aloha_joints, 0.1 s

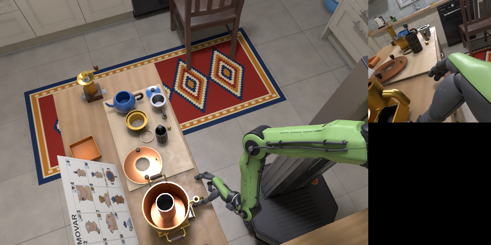R joints -41 32 76 -91 -140, -80 -546 29, -17 -80 -57, -98 21 0, 91, tips 15 -6 124, 24 99 125, 6 100 126, -10 40 66. Torso joints 839. Camera 201 -674 1249, -43 11 -89, 27 96 -1
[-0.709, 0.564, 1.331, -1.586, -2.442, 0.94, 0.015, -0.006, 0.124, 0.024, 0.099, 0.125, 0.006, 0.100, 0.126, -0.010, 0.040, 0.066, 0.839]

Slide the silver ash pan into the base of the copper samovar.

[-0.692, 0.587, 1.279, -1.550, -2.461, 0.94, 0.015, -0.006, 0.124, 0.023, 0.099, 0.125, 0.006, 0.100, 0.126, -0.010, 0.041, 0.065, 0.839]
